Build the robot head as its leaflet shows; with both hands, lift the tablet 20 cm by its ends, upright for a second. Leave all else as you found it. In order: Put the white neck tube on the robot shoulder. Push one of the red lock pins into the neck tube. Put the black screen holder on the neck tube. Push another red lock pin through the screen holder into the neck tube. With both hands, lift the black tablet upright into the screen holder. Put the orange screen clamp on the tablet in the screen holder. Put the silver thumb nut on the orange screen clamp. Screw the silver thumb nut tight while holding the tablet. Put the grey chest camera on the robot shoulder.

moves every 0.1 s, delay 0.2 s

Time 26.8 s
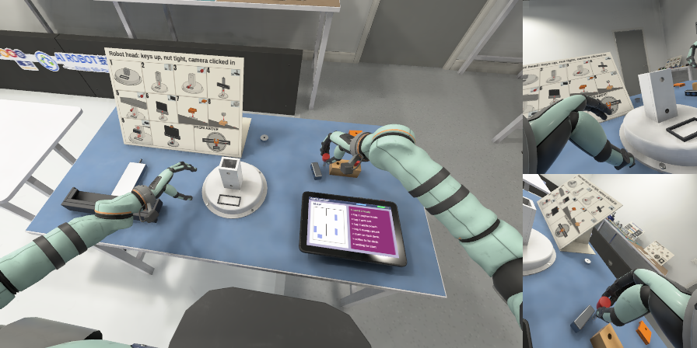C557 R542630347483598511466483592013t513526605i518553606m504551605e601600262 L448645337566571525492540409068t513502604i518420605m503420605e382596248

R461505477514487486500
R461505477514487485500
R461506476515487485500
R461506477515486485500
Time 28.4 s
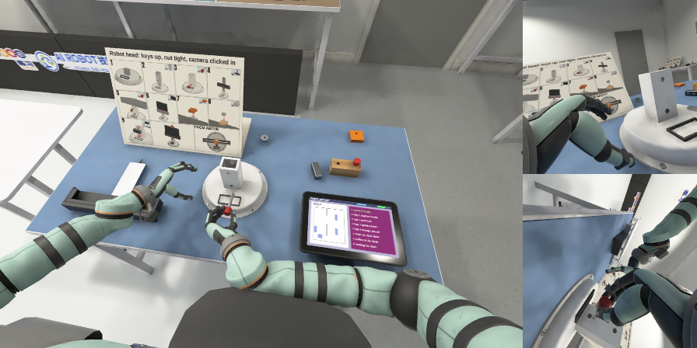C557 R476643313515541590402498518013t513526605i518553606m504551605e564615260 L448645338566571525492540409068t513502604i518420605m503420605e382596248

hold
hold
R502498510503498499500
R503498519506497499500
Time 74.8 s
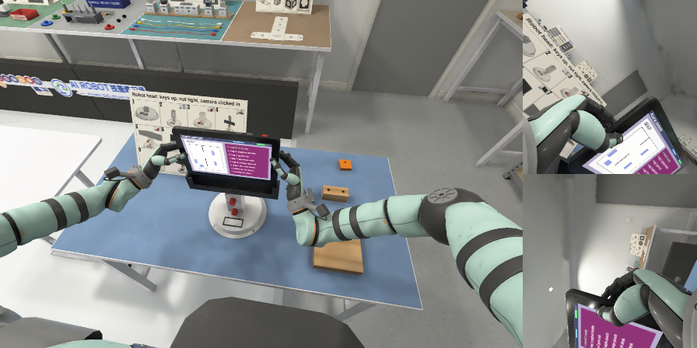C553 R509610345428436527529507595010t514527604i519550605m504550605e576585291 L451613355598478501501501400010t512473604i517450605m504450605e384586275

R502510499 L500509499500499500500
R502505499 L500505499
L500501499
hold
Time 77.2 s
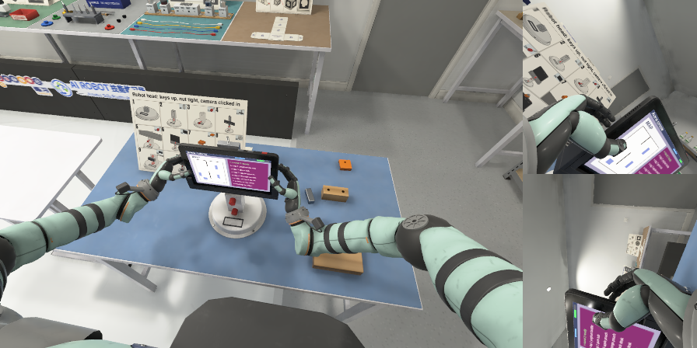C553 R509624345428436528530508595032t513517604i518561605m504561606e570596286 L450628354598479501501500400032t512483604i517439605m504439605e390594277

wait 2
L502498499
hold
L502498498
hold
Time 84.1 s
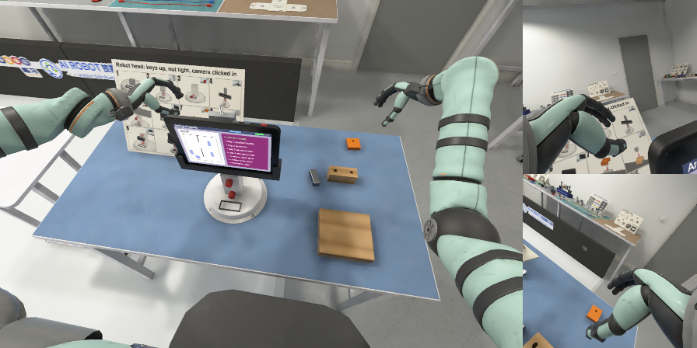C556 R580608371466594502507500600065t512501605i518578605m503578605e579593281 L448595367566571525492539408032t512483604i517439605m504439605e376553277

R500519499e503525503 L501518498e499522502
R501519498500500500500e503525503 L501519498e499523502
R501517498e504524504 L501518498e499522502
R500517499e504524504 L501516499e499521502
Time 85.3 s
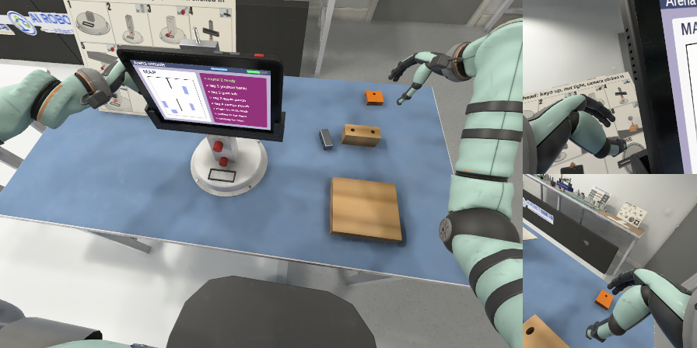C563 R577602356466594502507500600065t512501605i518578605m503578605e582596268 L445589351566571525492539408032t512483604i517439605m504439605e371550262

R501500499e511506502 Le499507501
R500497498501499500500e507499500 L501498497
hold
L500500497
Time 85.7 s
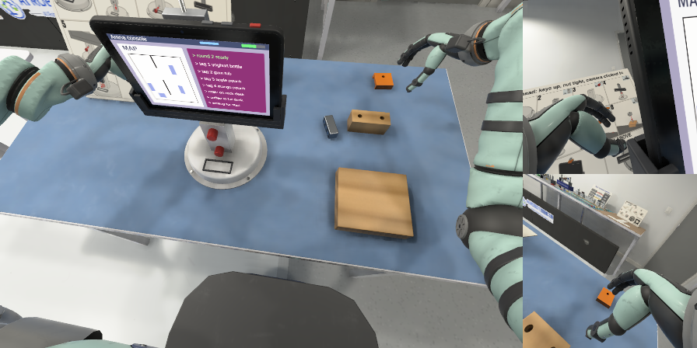C565 R576596351466594502506500600065t512501605i518578605m503578605e587595265 L444583346566571526492540409032t512483604i517439605m504439605e370547256

hold
hold
R503504509
R507508523
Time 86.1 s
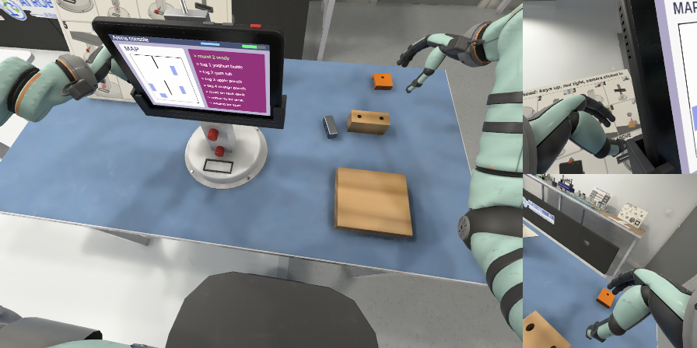C565 R576596351466594502506500600065t512501605i518578605m503578605e588595265 L444584347566571526492540409032t512483604i517439605m504439605e370547257

R509511530
R509512532500501500500
R509512532500501500500
R510511532
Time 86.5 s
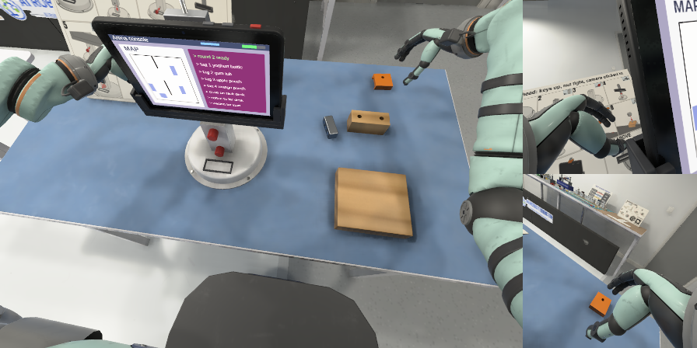C565 R579601362465594501506501600065t512501605i518578605m503578605e587590270 L444584347566571526492540409032t512483604i517439605m504439605e370547257

R507507521
R503502507
hold
hold
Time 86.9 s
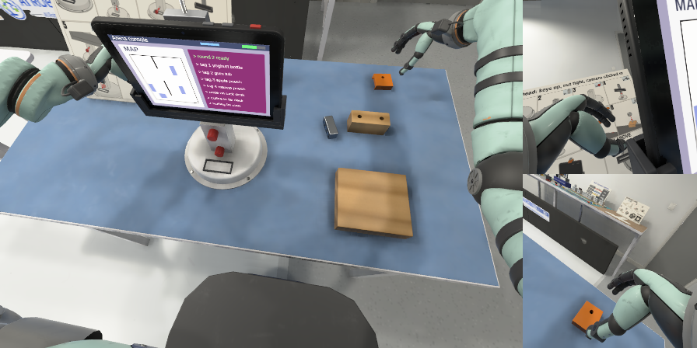C565 R582605373465594501506501600065t512501605i518578605m503578605e585579278 L444584346566571526492540409032t512483604i517439605m504439605e370547257

R499512499
R496525499
R495529499
R496528499
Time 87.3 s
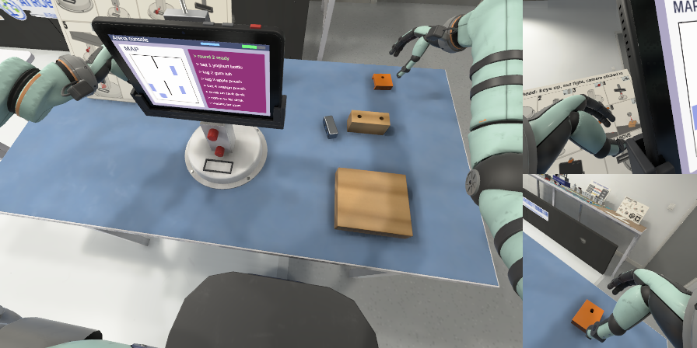C565 R581611374466594502506501600065t512501605i518578605m503578605e584581278 L444584346566571526492540409032t512483604i517439605m504439605e370547257

R496522498
R496515498
R498507498
R499503498
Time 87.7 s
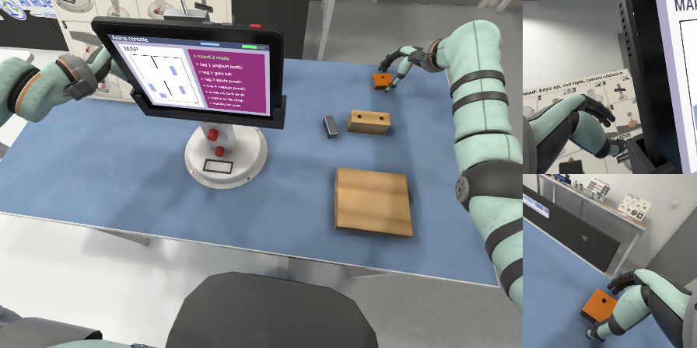C565 R579620374465594502506500600065t512501605i518578605m503578605e582583277 L444584346566571526492540409032t512483604i517439605m504439605e370547257

Rt500505500i500494500m500494500
Rt500511500i500489500m500488500
Rt500512500i500488500m500488501
Rt500511500i500489500m500487501
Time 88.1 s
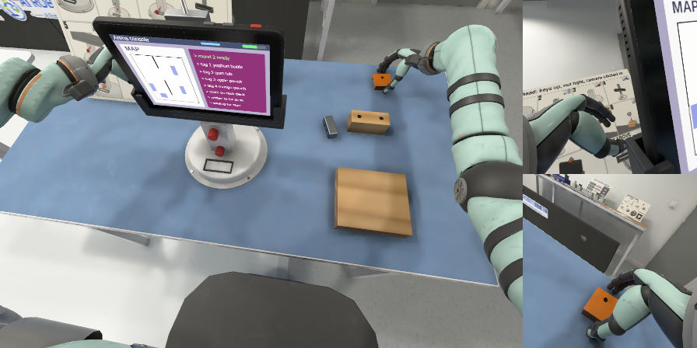C565 R579621374466594503506499600061t513503605i518575605m503577604e582584278 L444584347566571526492540409032t512483604i517439605m504439605e370547257

Rt500497500i500495500
Ri499500500m500488500
Rt500499500i500499500m500494500
Rt501509499i500495499m500498499
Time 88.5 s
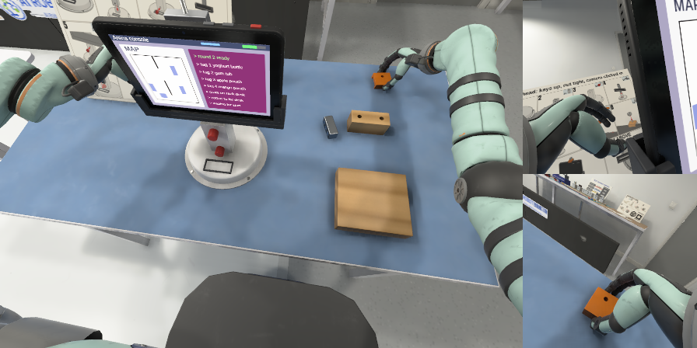C565 R579621375466594503506499600047t512509605i518565606m504573606e582583278 L444584347566571526492540409032t512483604i517439605m504439605e370547257

Rt501518498i500490498m500496499
Rt501521496i499487497m500493499
R499495497t501518497
R499481496t502518497i499485498m500490500
R498469491i500484497m500496500
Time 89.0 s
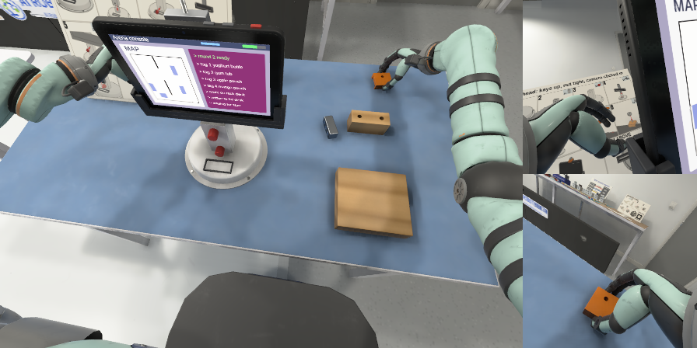C565 R579621374466594503506499600044t512513604i518565605m504574605e582584278 L444584347566571526492540409032t512483604i517439605m504439605e370547257

R496467481i500483497
R494470472t503518497
R492474466
R492477463
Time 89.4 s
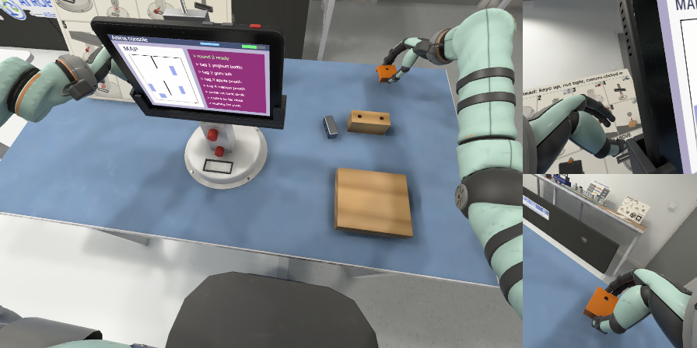C565 R578611370466594502506500600040t512513604i518565605m504567605e584587274 L444584346566571526492540409032t512483604i517439605m504439605e370547257

R492478463
R493483471
R497491486
hold
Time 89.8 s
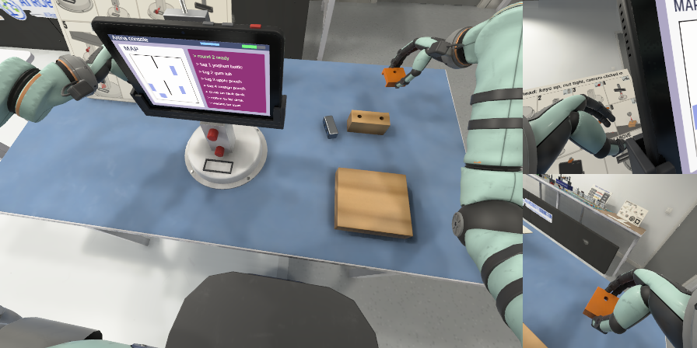C565 R574601355466594503507499600040t512513604i518565605m504567605e586596266 L444584346566571526492540409032t512483604i517439605m504439605e370547257

hold
hold
hold
R501496498 L501496498
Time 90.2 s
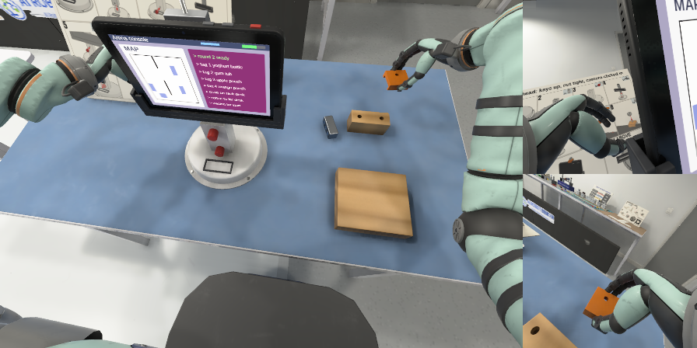C565 R573599352466594502506500600040t512513604i518565605m504567605e586597265 L444584347566571526492540409032t512483604i517439605m504439605e370547257

R500491498e502490499 L501492498e501496501
R500485498e505481497 L500486497501500500500e501491500
R500480498e505473495 L500480496e501486499
R501477498t503515497i499486497e505469495 L500477497e502482500
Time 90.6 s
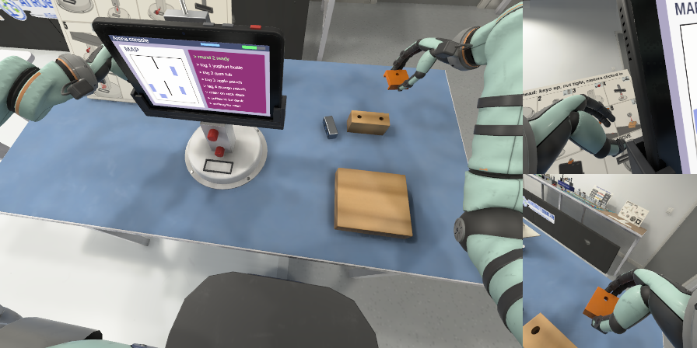C565 R573598352466594502506500600040t512513604i518565605m504567605e587596265 L445584347566571526492540409032t512483604i517439605m504439605e370547257

R501473498501500500500t503513498i499487498m499500500e505467496 L500473498e502477501
R500474498i499488498e503468497 L501474498500500500500e502476501
R501477499t503513498e501470497 L500477499e502479501
R501479499e500471497 L500479499e502481501
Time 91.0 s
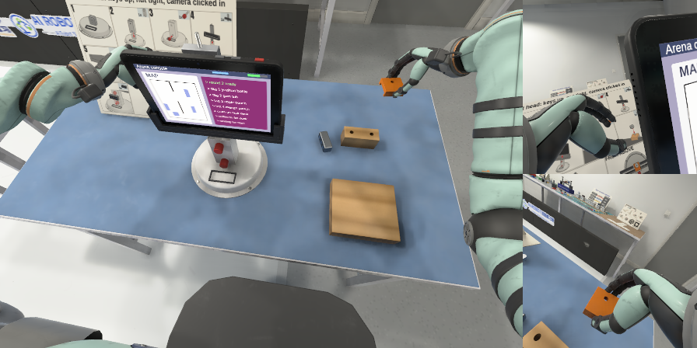C562 R574599358466594503506500600041t513513604i518565605m504567605e591594269 L446584353566570526492541409032t512483604i517439605m504439605e371549263

R501480499t502515498i499486498e499472497 L501480498e502481501
R500479499m500499500e499471497 L501479498e502480501
R500479498t501516497i499486497e499471497 L501478498e503479501
R501478498t501517497i499484497m501498500e498471498 L500478498e503479501
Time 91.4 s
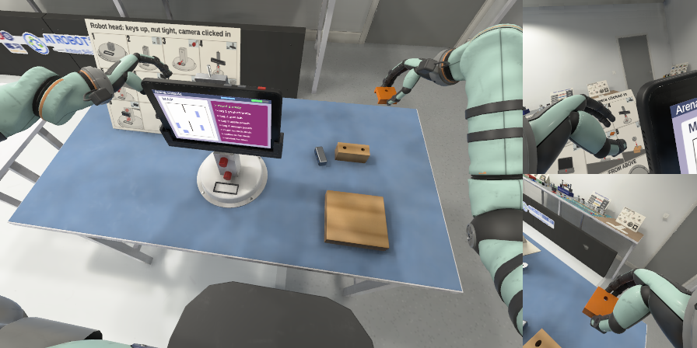C560 R575600363466594503506499600041t514513604i518565606m503567605e592592273 L447586359566570526492541409032t512483604i517439605m504439605e373551268

R501478499t501514498i500486497m501499500e498471498 L501479499e503479501
R500479499t501512499i500488498e498471499 L501479499e503479502
R501480499e498472499 L500479499e503479501
R501479499t501513498e498472499 L501479499e503478501
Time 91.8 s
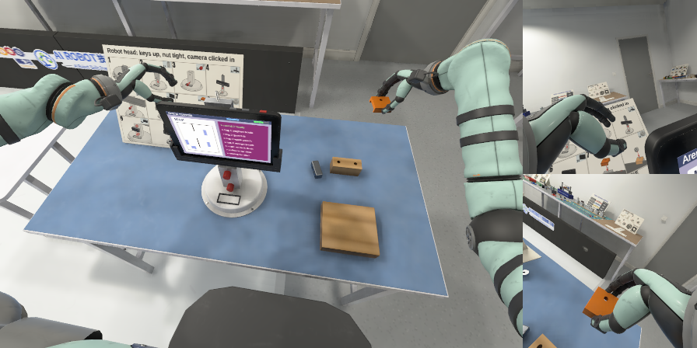C557 R576602369466594503507500600041t513513604i517565606m504567605e593591277 L448588364566570526492541409032t512483604i517439605m504439605e375552273

R500478499500500500500e498472499 L501478498e503478502
R500479499e498473499 L501479498e503479501
R501480499e498474499 L501480499e503479502
R501480499e498474499 L500480499e503479502
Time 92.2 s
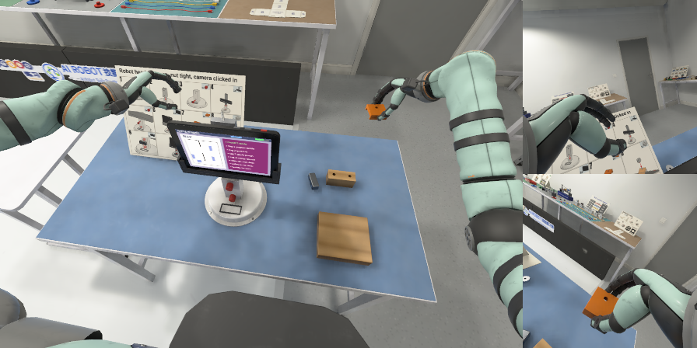C555 R577604374466594502506500600041t513512605i518565606m504567605e593588280 L448590369566570526492541409032t512483604i517439605m504439605e376552278

R501482498499500500500e498474499 L500481499e503480502
R501485498e498476499 L501485499499500500500e503483502
R500490499e498482499 L501490499e503488502
R500495499e499491500 Le502495502
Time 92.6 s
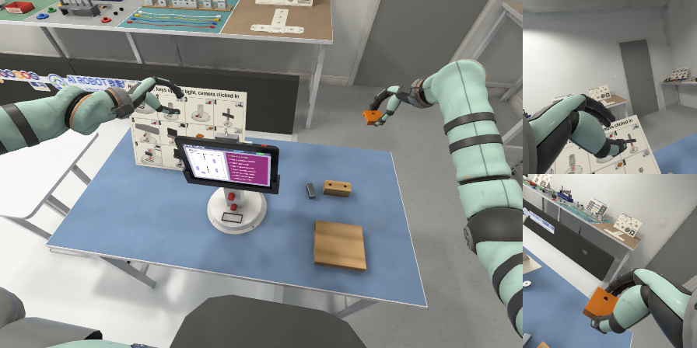C553 R578606377466594502506500600041t513512605i518565606m504567605e593588283 L449591373566570526492541409032t512483604i517439605m504439605e377553281

hold
R501498499
hold
hold
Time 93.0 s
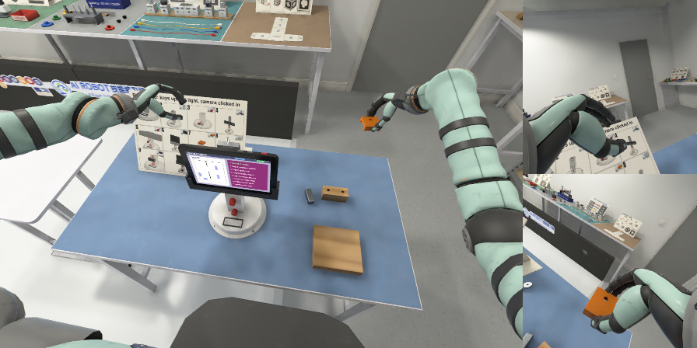C553 R578609378466594501507501600041t513512605i518565606m504567605e593588284 L449594374566571525492540409032t512483604i517439605m504439605e378555283

R480493492
R459490487500501500500
R453489486500502500500t502514498m499500500
R452489485t502516497i499486497m499499499
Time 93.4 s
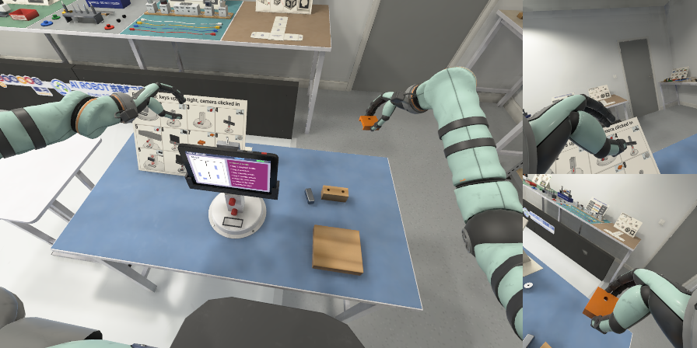C553 R574608377466594502507501600041t513512605i518565606m504567605e592589283 L449594374566571525492540409032t512483604i517439605m504439605e378554283

R452489485500501500500t502518497i499485497m499498499
R453489486
R454489486500501501500t502518497m500498500
R454489485i500484497
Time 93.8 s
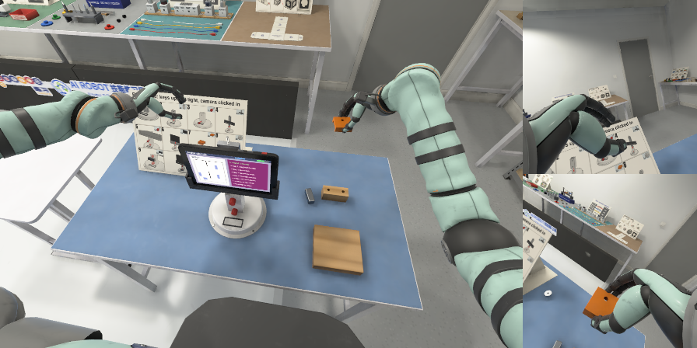C553 R553604371466594503509500600041t513513605i518565606m503567604e586594283 L449594374566571525492540409032t512483604i517439605m504439605e378554283

R453489485500501500500
R453489486e479497507
R454489486e490488511
R454489485500501500500e493484513
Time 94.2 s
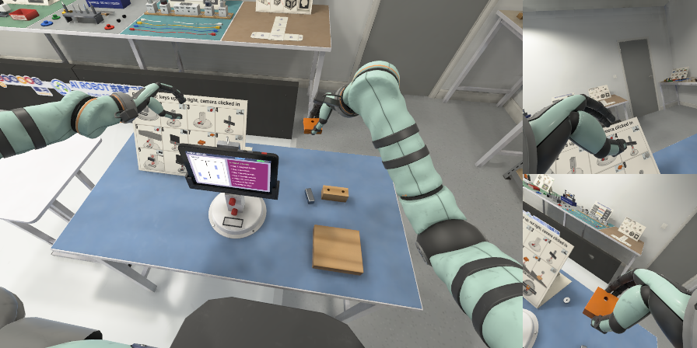C553 R529600365466594504512500599040t513513605i518565606m503567605e574595285 L449594374566571525492540409032t512483604i517439605m504439605e378554283

R455490485e491481515
R454489485500501501500e491475517
R454489485500501501500e489469518
R454489486500501501500e485465518
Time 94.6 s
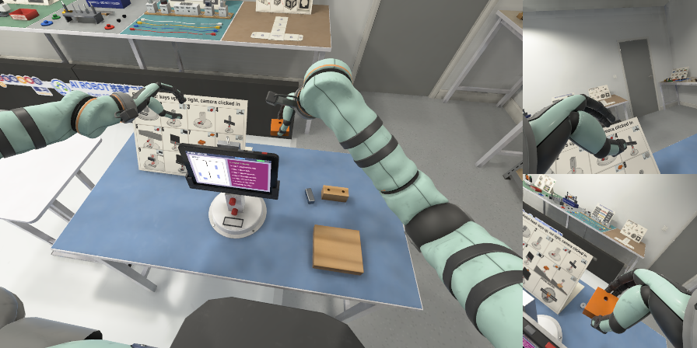C553 R510596360467594504513500599040t513513605i518565606m503567605e572590290 L449594374566571525492540409032t512483604i517439605m504439605e379554283

R454489486500501501500e479465516
R457493486500501500500e473476510
R471504490
R486514494
